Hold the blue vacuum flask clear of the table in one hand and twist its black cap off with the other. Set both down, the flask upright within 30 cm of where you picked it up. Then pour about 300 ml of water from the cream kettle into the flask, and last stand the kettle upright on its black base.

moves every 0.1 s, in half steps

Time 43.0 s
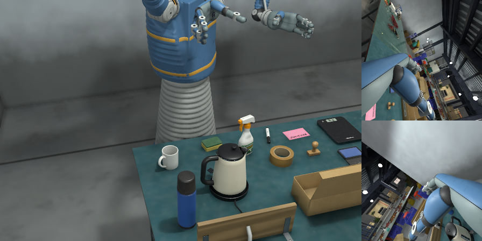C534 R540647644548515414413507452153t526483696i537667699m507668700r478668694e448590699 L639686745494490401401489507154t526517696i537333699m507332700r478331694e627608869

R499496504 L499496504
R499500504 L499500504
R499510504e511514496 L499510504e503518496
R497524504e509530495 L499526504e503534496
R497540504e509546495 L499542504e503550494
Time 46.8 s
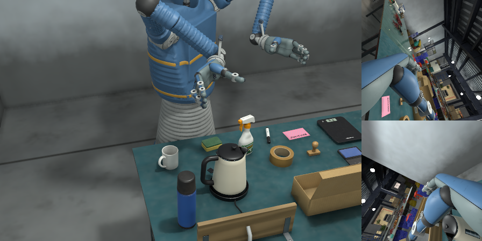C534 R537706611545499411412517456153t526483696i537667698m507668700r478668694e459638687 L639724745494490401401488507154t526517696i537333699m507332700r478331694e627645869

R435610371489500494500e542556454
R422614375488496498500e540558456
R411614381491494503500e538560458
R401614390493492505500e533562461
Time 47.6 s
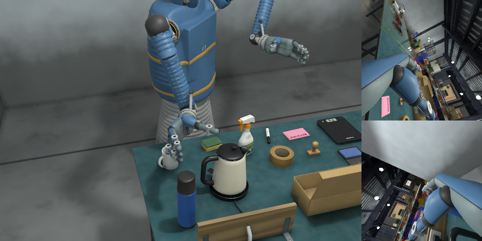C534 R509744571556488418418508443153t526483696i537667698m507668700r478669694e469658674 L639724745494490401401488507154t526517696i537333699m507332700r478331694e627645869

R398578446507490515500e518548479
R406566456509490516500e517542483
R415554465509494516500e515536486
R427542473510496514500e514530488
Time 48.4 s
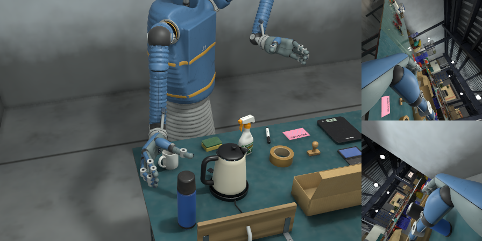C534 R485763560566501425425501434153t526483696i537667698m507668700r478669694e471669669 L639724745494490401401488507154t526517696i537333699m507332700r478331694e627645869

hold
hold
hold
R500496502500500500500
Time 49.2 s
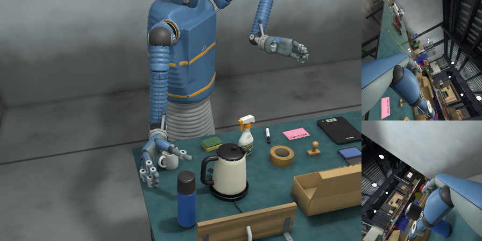C534 R486764558565502424424501435142t527491698i537658700m507659700r478660694e472669669 L639723745496491400400492505142t527509698i537343700m507341700r478340694e627645868

R537536439t500513500i500488500m500488500r500488500 L475484502508474463500t500488500i500512500m500512500r500512500
R547552425t500510500i500489500m500488500r500488500 L467480501512466453500t500490500i500511500m500512500r500512500
R554558420t500510500i500490500m500488500r500489500 L462478500513464447500t500489500i500511500m500512500r500512500
R556562424t500504500i500496500m500495500r500495500e536598480 L464478500515464446500t500498500i500499500m500501500r500506500
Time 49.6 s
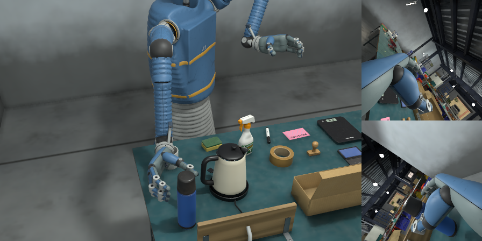C534 R494773544566500425425501434115t527503698i537644700m507645699r478645694e473682665 L635721745514498401403519486115t527496698i537356700m507355699r478355694e618643853

R556558432t500503500i500497500m500497500r500497500e545596485 L465478500518466444500t500489500i500504500m500502500r500505500
R557554441t500503500i500499500 L467478501520466445500t500496500i500504500m500504500r500503500
R554548444t500502500 L467480501522470445500i500504500m500505500
R550540448t500499500 L466480498526472446500t500499500m500501500
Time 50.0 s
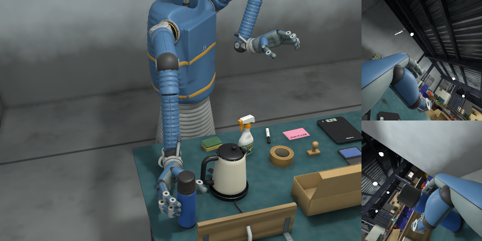C534 R504784533566500425425500434111t527506698i537643700m507643700r478644694e479697663 L631718745533504406419552474107t527491698i537358700m507358700r478358694e606643837

R545532453t500502500i500498500m500499500 L466480498528474444500t500488500i500506500m500502500
R539522460t500509500i500494500m500497500 L468480499529476448500t499500500i500500499m500501500e407498425
R529512471t500516500i500491500m500495500 L474484500526480456500i500501500m500502500e406498433
R519502481t499499500i500502500m500501500 L482486501518484467500t500506500i500498500e416496445
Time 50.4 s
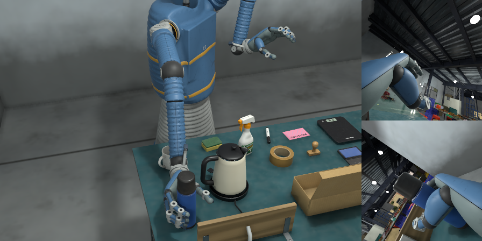C534 R510788525566501425425501434096t527516698i537636700m507640700r478644694e484708663 L627716745547508412441577475104t526489698i537360700m507359700r478358694e590641825

Rm500502500 L489492502509490481500e445502464
R504494501
hold
L499498504500500500500
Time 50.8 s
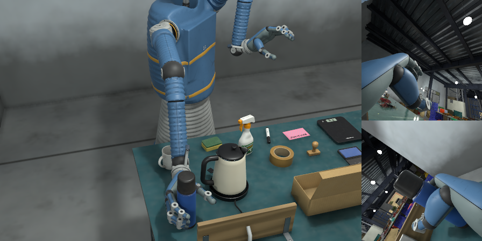C534 R511788524565502424424501435109t526508698i537642700m507643700r478644694e485708663 L626715745550507414447581476105t527490698i537360700m507359700r478358694e583641821

hold
hold
hold
R497492506 L497496504
R497488506 L497494506
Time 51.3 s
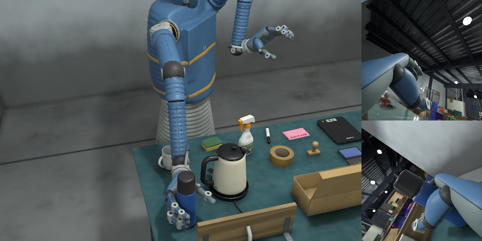C534 R511788524565502424424501435109t526507698i537642700m507643700r478644694e485708663 L626715745550507414447581476105t527490698i537360700m507359700r478358694e583641821

R495488505
R497490506
hold
hold
hold
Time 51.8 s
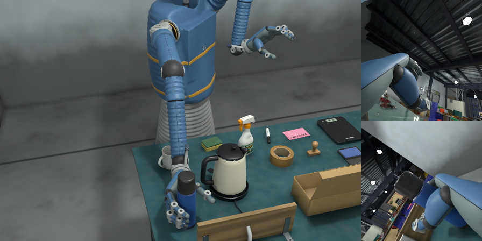C534 R511788525565502424424501435109t526507698i537642700m507643700r478644694e485707663 L626715745550507414447581476105t527490698i537360700m507359700r478358694e583640822

Rt501503500i500496500m500495500r500495500
hold
Ri500496500m500495500r500495500
Rt500503500i500496500m500495500r500495500
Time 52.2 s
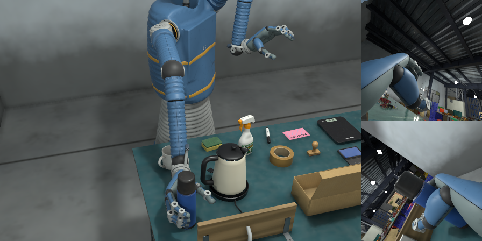C534 R511788525565502424424501435102t526510698i537638700m507637700r478639694e485707663 L626715745550507414447581476105t527490698i537360700m507359700r478358694e583640822

Ri500495500m500495500r500495500
Rt500503500m500495500r500495500
Rt500503500i500495500m500495500r500495500
Rt500503500i500495500m500495500r500495500
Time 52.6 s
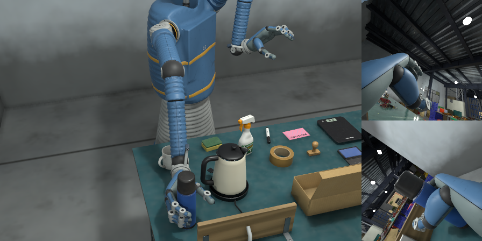C534 R511788525565502424424501435092t526513698i537633700m507631700r478632694e485707663 L626715745550507414447581476105t527490698i537360700m507359700r478358694e583640822

Rt500503500i500495500m500495500r500495500
Rt500504500i500495500m500495500r500495500
Ri500495500m500495500r500495500
Rt500504500i500495500m500495500r500495500
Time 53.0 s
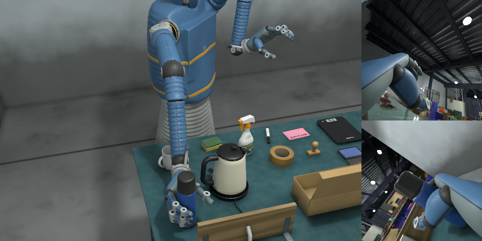C534 R511788525565502424424501435082t526517698i537626700m507625700r478626694e485707663 L626715745550507414447581476105t527490698i537360700m507359700r478358694e583640822

Rt500504500i500495500m500495500r500495500
Rt500504500i500495500m500495500r500495500
Rt500505500i500495500m500495500r500495500
Rt500505500i500495500m500495500r500495500
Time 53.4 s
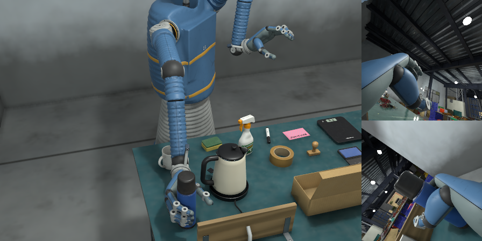C534 R511788525565502424424501435071t526522698i537620700m507618700r478620694e485707663 L626715745550507414447581476105t527490698i537360700m507359700r478358694e583640822

Rt500505500i500495500m500495500r500495500
Rt500505500i500494500m500495500r500495500
Rt500506500i500494500m500495500r500495500
Rt500506500i500494500m500495500r500495500
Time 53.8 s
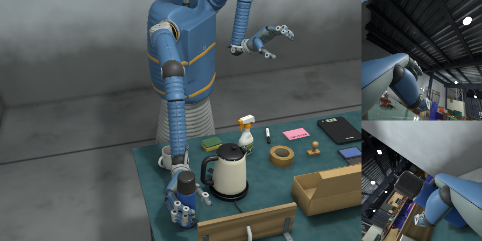C534 R511788525565502424424501435058t527529698i537613700m508612700r478614694e485707663 L626715745550507414447581476105t527490698i537360700m507359700r478358694e583640822

Rt500506500i500494500m500495500r500495500
Rt500506500i500494500m500495500r500495500
Rt500506500i500494500m500495500r500495500
Rt500506500i500494500m500495500r500495500
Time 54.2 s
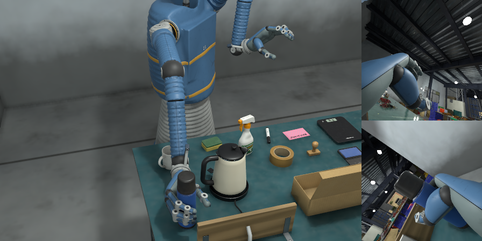C534 R511788525565502424424501435044t527536698i537606700m508606700r478607694e485707663 L626715745550507414447581476105t527490698i537360700m507359700r478358694e583640822

Rt500506500i500499500m499495500r500495500
Rt500506500m499495500r500495500
Rt500507500m500495500r500495500
Rt500507500m500495500r500495500
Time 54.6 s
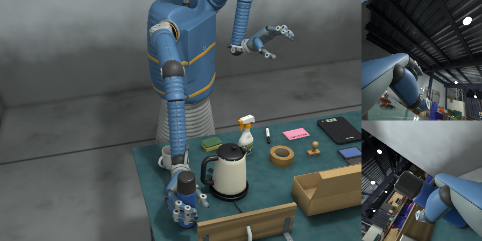C534 R511788525565502424424501435033t527543698i537606700m507600700r478601694e485707663 L626715745550507414447581476105t527490698i537360700m507359700r478358694e583640822

Rt500507500m500495500r500495500
Rt499506500m500495500r500495500
Rt499506500m500495500r500495500
Rt500501500m500495500r500495500
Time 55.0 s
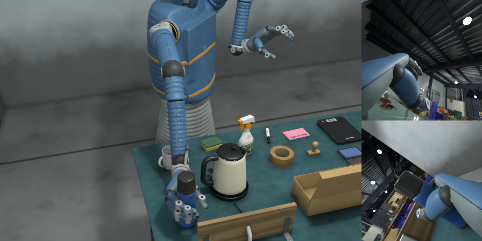C534 R511788525565502424424501435024t526550699i537606700m507593700r478595694e485707663 L626715745550507414447581476105t527490698i537360700m507359700r478358694e583640822

Rm500495500r500495500
Rt500499499m500495500r500495500
Rm500495500r500501500
Rm500494500
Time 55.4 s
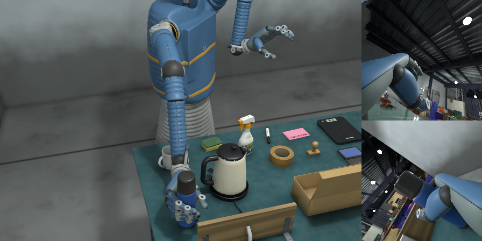C534 R511788525565502424424501435022t526549698i537606700m507587700r478592694e485707663 L626715745550507414447581476105t527490698i537360700m507359700r478358694e583640822

Rt501512498i500494499m500498499r500501500
Rt502523494i500488497m501497497r500497499
Rt503531490i500482495m501495496r500496498
Rr500495498
